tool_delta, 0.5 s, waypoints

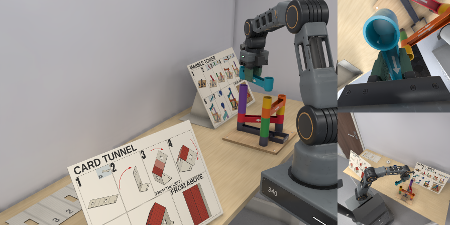R 321 485 1548, 0 100 -1, 91 0 42, 24. Base. Camera 765, 0 38 93, 100 0 0

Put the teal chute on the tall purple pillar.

R537531530500500500477 B500500500
